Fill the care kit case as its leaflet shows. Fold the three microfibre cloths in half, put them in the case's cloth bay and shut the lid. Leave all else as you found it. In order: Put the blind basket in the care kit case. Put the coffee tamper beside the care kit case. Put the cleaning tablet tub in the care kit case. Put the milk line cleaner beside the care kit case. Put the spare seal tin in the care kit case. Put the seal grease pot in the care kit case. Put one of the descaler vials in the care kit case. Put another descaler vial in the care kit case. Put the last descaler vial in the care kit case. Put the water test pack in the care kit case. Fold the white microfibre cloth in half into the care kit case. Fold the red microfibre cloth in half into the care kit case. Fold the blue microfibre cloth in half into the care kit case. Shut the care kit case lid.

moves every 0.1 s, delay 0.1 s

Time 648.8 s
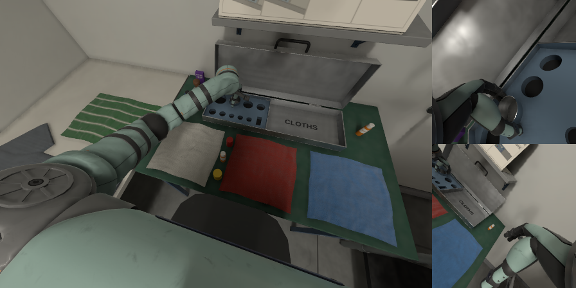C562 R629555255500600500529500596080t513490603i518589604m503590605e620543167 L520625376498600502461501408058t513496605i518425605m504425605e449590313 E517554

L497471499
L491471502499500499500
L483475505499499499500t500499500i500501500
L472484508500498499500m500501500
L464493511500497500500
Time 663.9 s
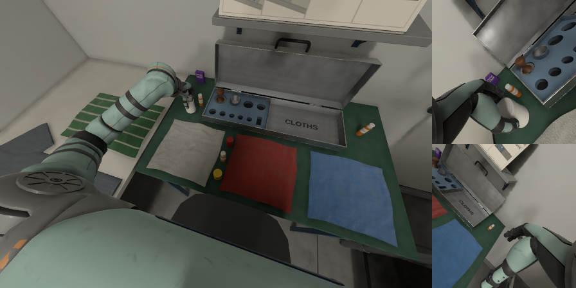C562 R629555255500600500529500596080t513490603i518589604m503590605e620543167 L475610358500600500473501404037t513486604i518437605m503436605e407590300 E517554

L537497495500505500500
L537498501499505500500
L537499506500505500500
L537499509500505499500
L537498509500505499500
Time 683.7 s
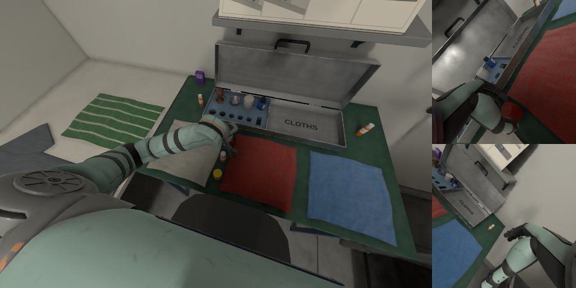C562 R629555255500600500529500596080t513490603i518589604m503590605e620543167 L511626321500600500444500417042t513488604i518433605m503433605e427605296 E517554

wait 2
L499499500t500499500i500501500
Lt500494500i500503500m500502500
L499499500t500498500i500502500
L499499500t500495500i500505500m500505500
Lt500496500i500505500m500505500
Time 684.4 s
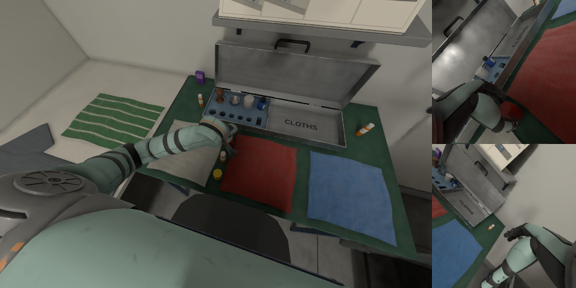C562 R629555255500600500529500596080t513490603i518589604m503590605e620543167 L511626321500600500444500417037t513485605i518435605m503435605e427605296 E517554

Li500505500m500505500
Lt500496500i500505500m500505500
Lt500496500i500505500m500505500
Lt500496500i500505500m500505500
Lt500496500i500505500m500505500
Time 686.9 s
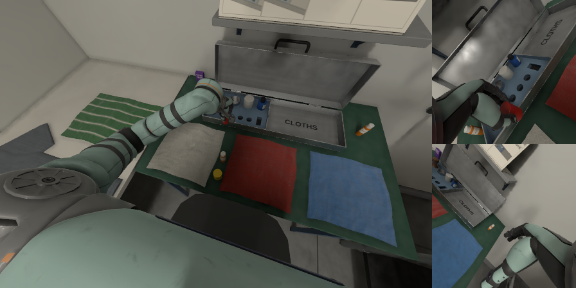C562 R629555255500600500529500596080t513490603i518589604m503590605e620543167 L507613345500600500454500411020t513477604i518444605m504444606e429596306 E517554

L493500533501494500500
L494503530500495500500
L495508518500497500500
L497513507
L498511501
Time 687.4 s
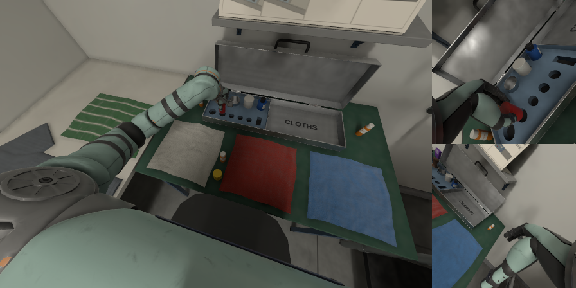C562 R629555255500600500529500596080t513490603i518589604m503590605e620543166 L505617358500600499461499408020t513477604i518445605m504444606e430594308 E517554

L499507499
hold
hold
hold
L499499499502500500500
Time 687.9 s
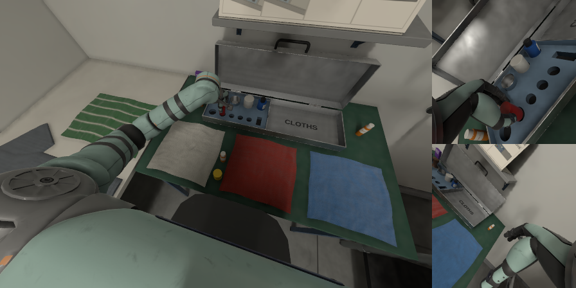C562 R629555255500600500529500596080t513490603i518589604m503590605e620543167 L505619358500600500461500408020t513477604i518445605m504444606e430595307 E517554

L499500499503500500500
L499502499
L499502499
L499502500
L499503500
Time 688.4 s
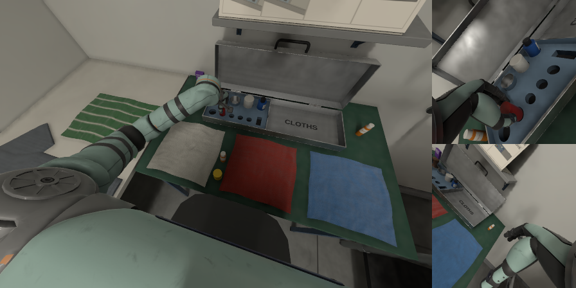C562 R629555255500600500529500596080t513490603i518589604m503590605e620543167 L505621358500600502461502408020t513477604i518445605m504444606e430596306 E517554

L499504499t500490497m500505498
L499505499
L499506499
L499505499
L499502500
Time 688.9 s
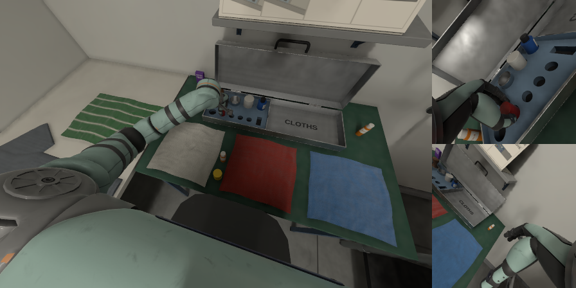C562 R629555255500600500529500596080t513490603i518589604m503590605e620543167 L505624358500600502461502408020t513478604i518445605m504445605e430597305 E517554

L499500500
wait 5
L499500499
hold
hold
Lt501492499i500505499m500503499
Lt500497500i500502500m500501500
Lt500501500i500499500m500499500
Lt500501500i500499500m500499500
Lt500502500i500498500m500498500
Lt500502500i500497500m500497500
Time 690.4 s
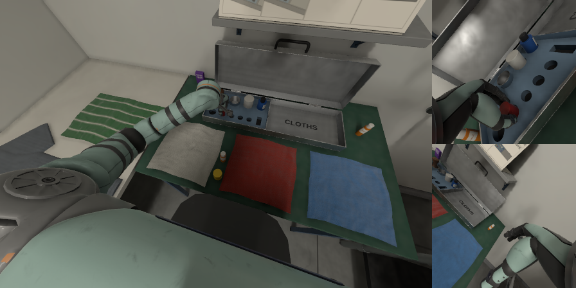C562 R629555255500600500529500596080t513490603i518589604m503590605e620543167 L505625358500600502461502408023t513480604i518444605m503443605e430597305 E517554

Lt500506500i500493500m500493500
hold
Lt500504500
Li500498500
hold
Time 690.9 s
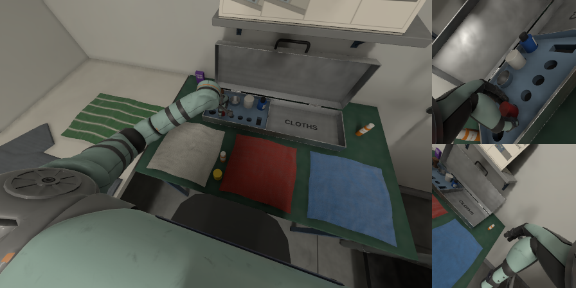C562 R629555255500600500529500596080t513490603i518589604m503590605e620543167 L505625358500600502461502408036t513485604i518436605m503436605e430597305 E517554

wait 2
L499492500
L499484500
L499477499
L499474496500501500500i500499500
L498479489500506500500
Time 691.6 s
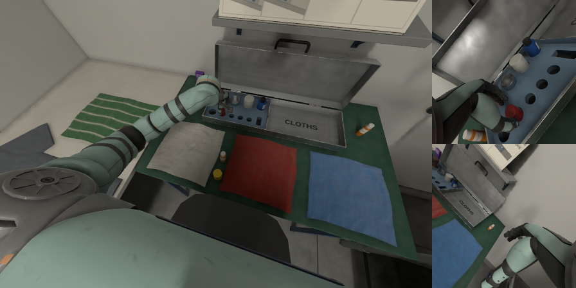C562 R629555255500600500529500596080t513490603i518589604m503590605e620543167 L505619358500600502461502408036t513485604i518436605m503436605e430596307 E517554

L498485482500512500500t500501500m500499500
L498491476500515500500
L497496473499517500500i500499500
L497499472499518500500t500501500m500499500
L497499472499517500500t500501500i500499500m500499500
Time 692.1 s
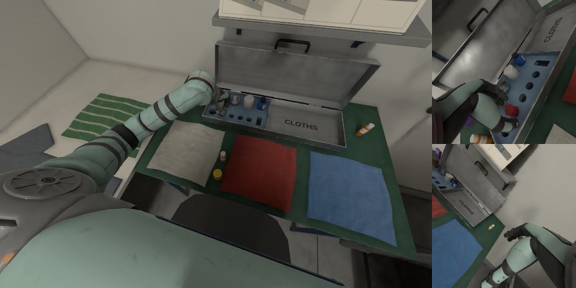C562 R629555255500600500529500596080t513490603i518589604m503590605e620543167 L504613347500600502439502421038t512486604i518435605m503435605e423594305 E517554

L497498472499517500500
L498498473499518500500t500502500i500499500m500499500
L498499473499518500500t500501500
L497499472499518500500t500502500i500499500m500499500
L497498472499517500500t500501500i500499500
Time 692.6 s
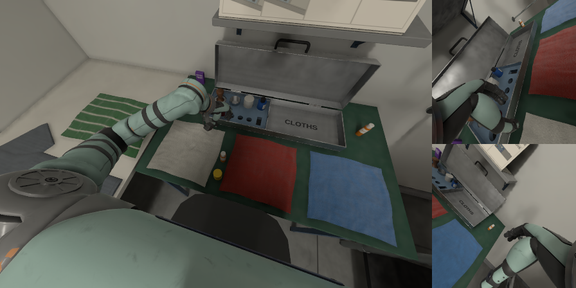C562 R629555255500600500529500596080t513490603i518589604m503590605e620543167 L504612333500600502418501443040t512487604i518434605m503434605e417594303 E517554

L497498472499517500500i500499500m500499500
L497498473500518500500i500499500m500499500
L498498473499518500500t500501500i500499500m500499500
L497499472499517500500m500499500
L497498472499517500500i500499500m500499500e496501497
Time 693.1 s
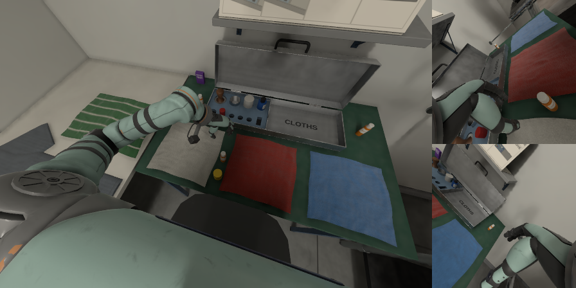C562 R629555255500600500529500596080t513490603i518589604m503590605e620543167 L503612317500600501403501476043t512488604i518433605m503433605e411592301 E517554

L498498472499518500500t500501500
L498499472499518500500i500499500m500499500
L496500469499516500500
L494502466500514500500
L492505463500513500500e496507491
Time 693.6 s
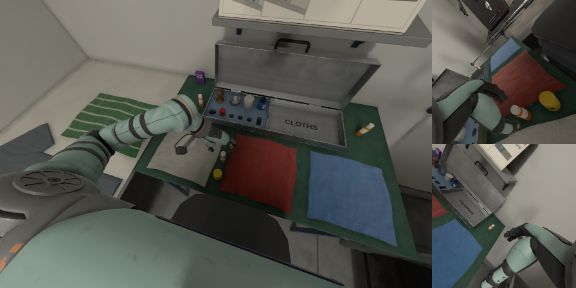C562 R629555255500600500529500596080t513490603i518589604m503590605e620543167 L501612302500600500400500506045t512489604i518432605m503432605e410592300 E517554

L492507464499511500500e497510488
L495512475499507500500e497511487
L497516488500503500500e498511486
L498515495e498509488
L499511498e499506491
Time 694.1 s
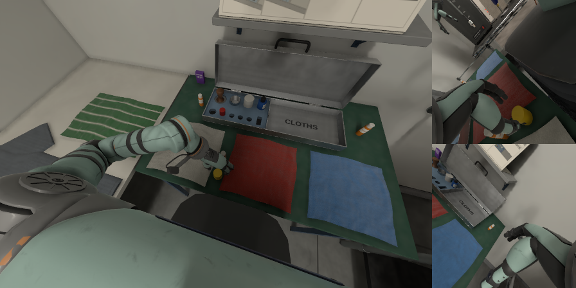C562 R629555255500600500529500596080t513490603i518589604m503590605e620543167 L499619287500600500403500522045t512489604i518432605m503432605e407598292 E517554

L499505499e500503495
Le501501498
L499499500
hold
hold
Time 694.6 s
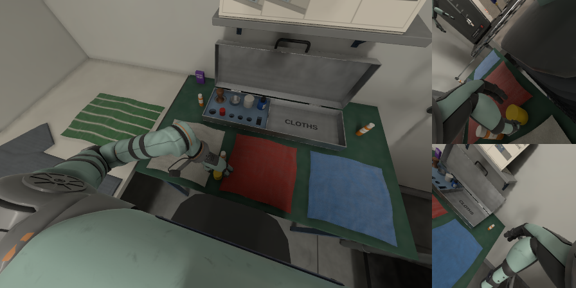C562 R629555255500600500529500596080t513490603i518589604m503590605e620543167 L499621287500600500403500522045t512489604i518432605m503432605e407599291 E517554

L499502500
L499506500m500501500
L498509499
L498510499
L499507500
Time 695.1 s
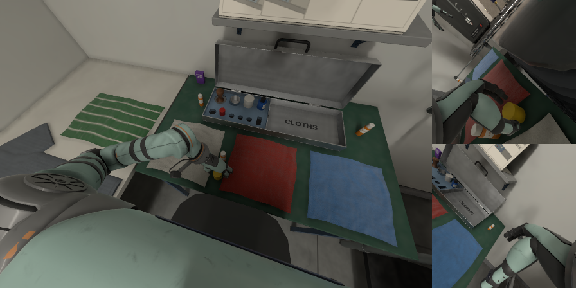C562 R629555255500600500529500596080t513490603i518589604m503590605e620543167 L498625287500600500403500522045t512489604i518432605m503432605e406600289 E517554

L499504500
hold
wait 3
Lt500498500i500502500m500502500
Lt501496500i500503500
Lt500498500i500502500
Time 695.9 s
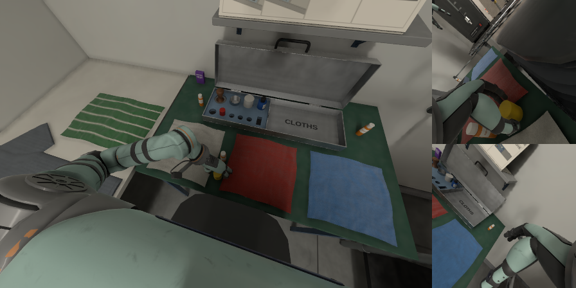C562 R629555255500600500529500596080t513490603i518589604m503590605e620543167 L498627287500600500403500522042t512488604i518433605m503434605e406601287 E517554

Lt500496500i500502500m500502500
Lt500498500i500503500m500503500
Lt500496500i500505500m500505500
Lt500496500i500505500m500505500
Lt500496500i500505500m500505500
Lt500496500i500505500m500505500
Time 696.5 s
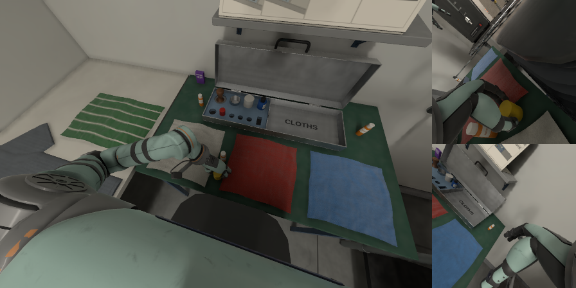C562 R629555255500600500529500596080t513490603i518589604m503590605e620543167 L498627287500600500403500522030t513483605i518440605m503440605e406601287 E517554

Lt500496500i500505500m500505500
Lt500501500i500503500m500501500
L499499499t500496499m500501499
Lt501491498i499504499m500502499
Lt501487497i499506498m500503498
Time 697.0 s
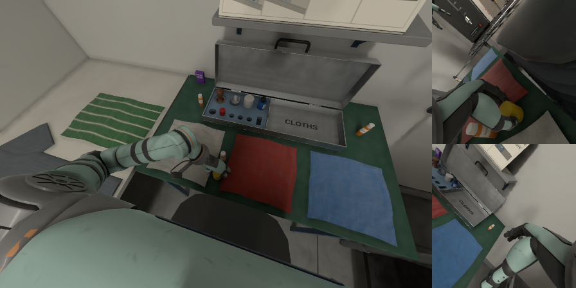C562 R629555255500600500529500596080t513490603i518589604m503590605e620543167 L498627287500600500403500522027t513482604i518442606m503442605e406601287 E517554

Lm500503499
Lt500490498m500504499
Lt500492499i500505499
hold
Lm501503499
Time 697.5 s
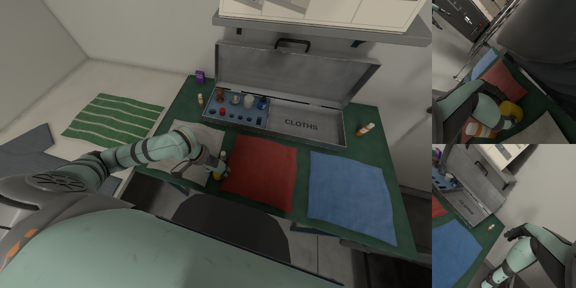C562 R629555255500600500529500596080t513490603i518589604m503590605e620543167 L498627287500600500403500522026t513481604i518442605m503442605e406601287 E517554

L499498500
L498492500
L496486502
L492482506500499500500
L488480511500498500500e490485508
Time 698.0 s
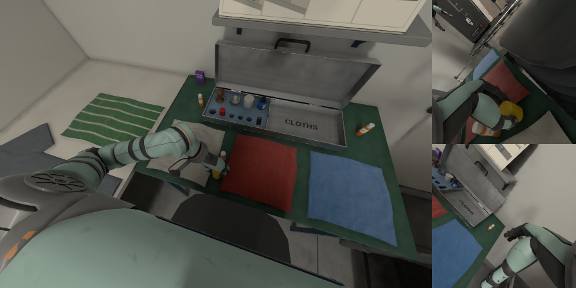C562 R629555255500600500529500596080t513490603i518589604m503590605e620543167 L497622289500600500402500522026t513481605i518443605m504442605e405598290 E517554

L482483519500494500500e484483502
L478488526500491500500e479482497
L479492529500489500500e481484496
L483494529500488500500t501491498i500506499e486488496
L491495528500485500500t501490498m500504499e494494498
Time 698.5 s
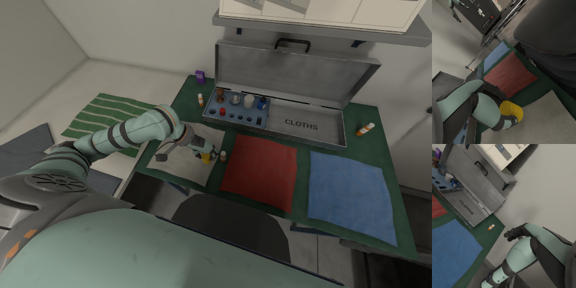C562 R629555255500600500529500596080t513490603i518589604m503590605e620543167 L488616301500600500400500507026t513481605i518443605m504442605e397590290 E517554

L498496527500483500500
L500497527501482500500t501489497
L501497526501482500500i499507498
L501498526500482500500
L501498526500482500500
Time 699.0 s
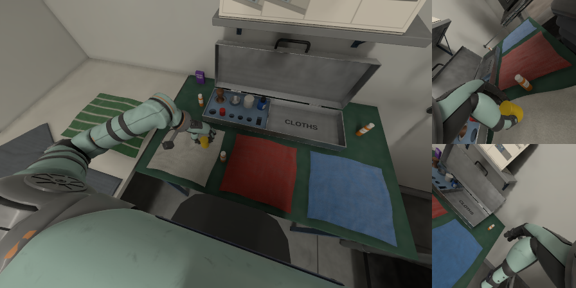C562 R629555255500600500529500596080t513490603i518589604m503590605e620543167 L487615318500600499404500471025t513481604i518443605m503442605e397589292 E517554

L501497526501482500500e510505506
L501497526501482500500e511506506
L501497526501482500500
L500498526501482500500
L500498526500482500500
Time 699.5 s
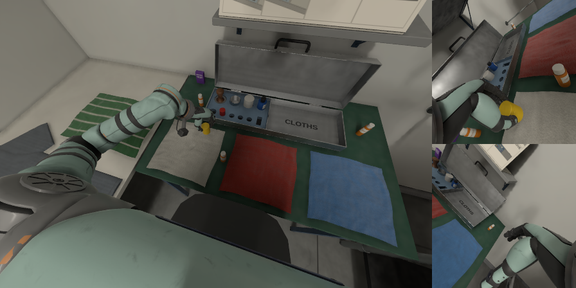C562 R629555255500600500529500596080t513490603i518589604m503590605e620543167 L488614332500600500418500443025t513481604i518443605m503442605e401590295 E517554

L501497526500482500500
L501497527501482500500
L502498527501483500500
L504498529501485501500
L507498532501486500500
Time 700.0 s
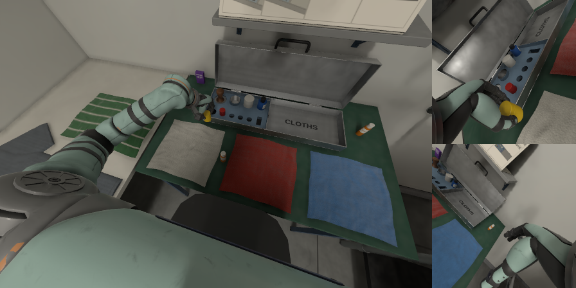C562 R629555255500600500529500596080t513490603i518589604m503590605e620543167 L490614349500600500443500418025t513481604i518443605m503442605e411591302 E517554

L509499533501487500500
L508502530500490500500
L505508519500494500500
L502513508501498500500
L500511502t500491498i500506498
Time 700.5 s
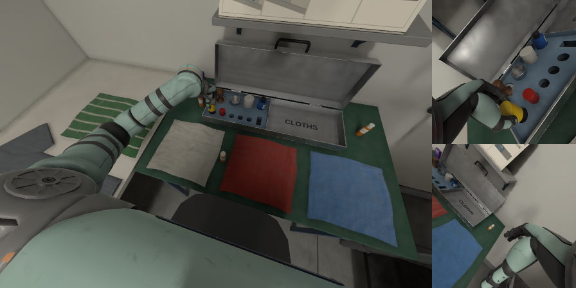C562 R629555255500600500529500596080t513490603i518589604m503590605e620543166 L493618362500600499457499410025t513481604i518443605m503442605e420592306 E517554

L499507499t500492499i500505499m500503499
L499503499
Li499504499
hold
hold
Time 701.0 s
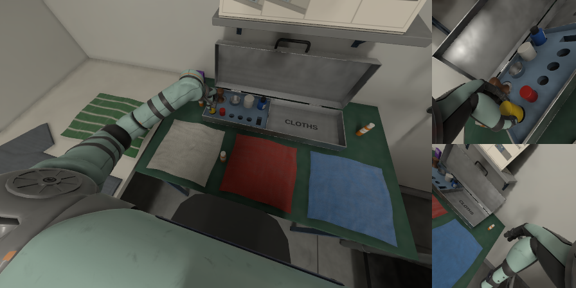C562 R629555255500600500529500596080t513490603i518589604m503590605e620543167 L493620362500600500457500410026t513481605i518443605m503442605e420593305 E517554

L500499499501500500500
L501500498501500501500
L500500499
L499500500
L499502499
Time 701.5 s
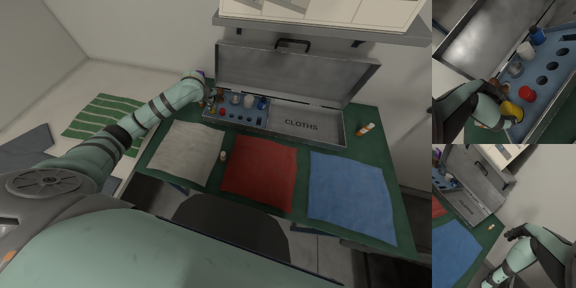C562 R629555255500600500529500596080t513490603i518589604m503590605e620543167 L494621362499600501456500410026t513481605i518443605m503442605e420593305 E517554

L499503499
L499503499
L499505499
L499506500
L499506500
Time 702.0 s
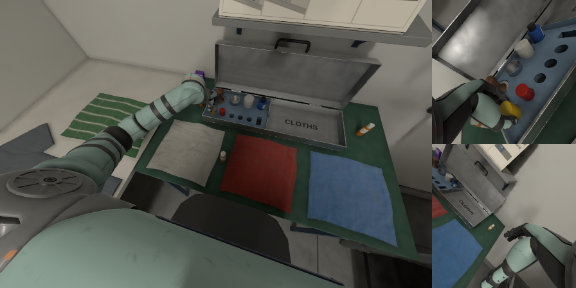C562 R629555255500600500529500596080t513490603i518589604m503590605e620543167 L494624362499600501457500410026t513481605i518443605m503442605e420594304 E517554

L499503499
hold
hold
Lt500496500i500503500m500502500
Lt500501500i500501500m500501500
Li500499500m500499500
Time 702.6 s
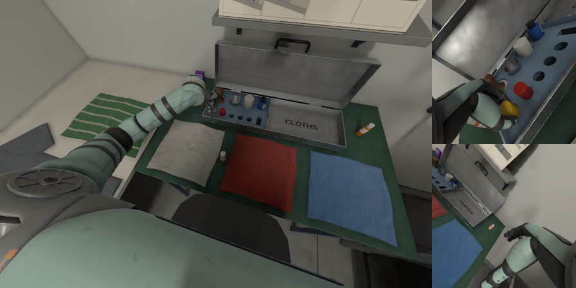C562 R629555255500600500529500596080t513490603i518589604m503590605e620543167 L494625362499600501457500410026t513481605i518442605m503442605e420595304 E517554

Lt500502500i500498500m500498500
Lt500502500i500497500m500497500
Lt500503500i500497500m500497500
Lt500505500i500494500m500494500
Lt500504500
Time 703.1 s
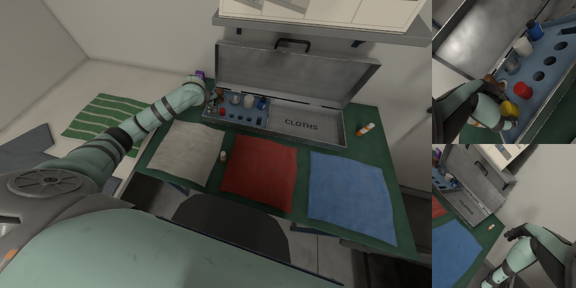C562 R629555255500600500529500596080t513490603i518589604m503590605e620543167 L494625362499600501456500410033t513485605i518439605m503439605e420595304 E517554

hold
Lt500501500i500498500
hold
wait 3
L499493499
L499486499
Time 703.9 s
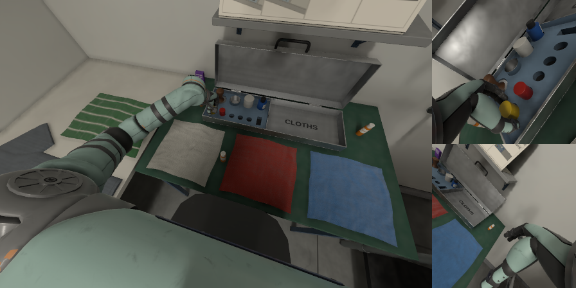C562 R629555255500600500529500596080t513490603i518589604m503590605e620543167 L494625362499600501456500410041t512488605i518434605m503434606e420594304 E517554

L499479500
L497475501t500499500
L490478505500497500500
L482483510500494500500t500498500i500501500m500501500
L476488515500492499500t500499500
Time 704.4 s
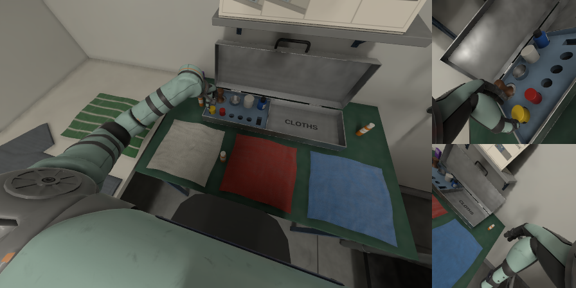C562 R629555255500600500529500596080t513490603i518589604m503590605e620543167 L492615363499600501458500409040t512487605i518434605m503434606e419591307 E517554

L474493518499491499500t500499500e493496499
L477496521499493499500i500501500
L482500524500496500500
L489509520
L495517513
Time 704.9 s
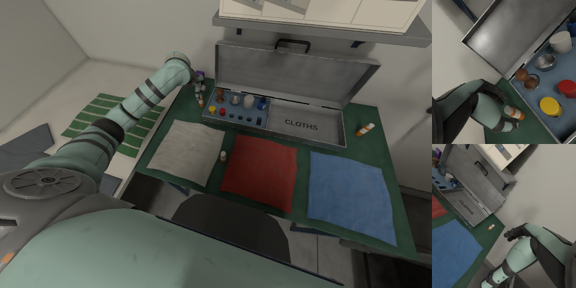C562 R629555255500600500529500596080t513490603i518589604m503590605e620543167 L480613375500600499470499405038t512486605i518435605m503435605e417588308 E517554

L498520506
L499518501
L499512499
L499507499
hold
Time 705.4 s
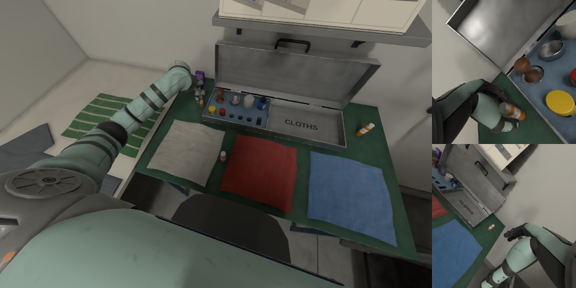C562 R629555255500600500529500596080t513490603i518589604m503590605e620543167 L479623378500600500470500405038t513486605i518435605m503435605e418591306 E517554

hold
hold
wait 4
L500498499t500498500i500502500m500501500
Lt501494499i500504499m500502499
Lt500495500i500505500m500505500
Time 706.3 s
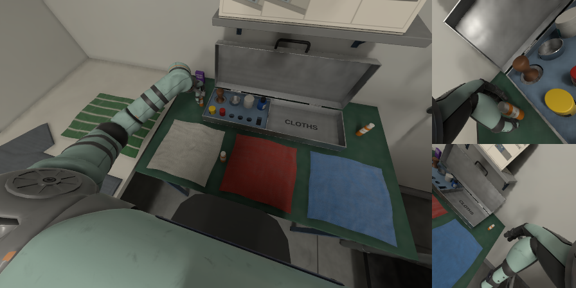C562 R629555255500600500529500596080t513490603i518589604m503590605e620543167 L480623378500600500470500405037t513486605i518436605m503435605e418591306 E517554

L500499500t500495500i500505500m500505500
Lt500496500i500504500m500505500
Lt500496500i500505500m500505500
L499498499t500496500i500505500m500505500
Lt500496500i500504500m500505500
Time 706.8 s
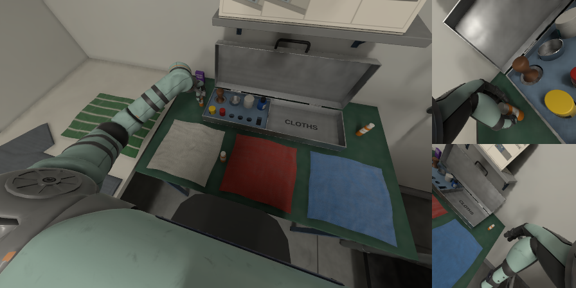C562 R629555255500600500529500596080t513490603i518589604m503590605e620543167 L480623378500600500470500405023t513479605i518443605m503442605e418591306 E517554

Lt500496500i500505500m500505500
Lt500496500i500505500m500505500
Lt500501500i500505500m501500500
Lt500496499i500501499m500501499
Lt500491497i500503498m500502498
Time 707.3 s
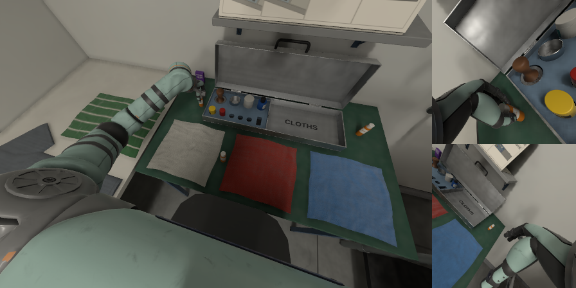C562 R629555255500600500529500596080t513490603i518589604m503590605e620543167 L480623378500600500470500405017t513477605i518448606m503446606e418591306 E517554

Lt501489497m500503499
Lt500492498m500502499
Lm500503499
Lt500494499
hold
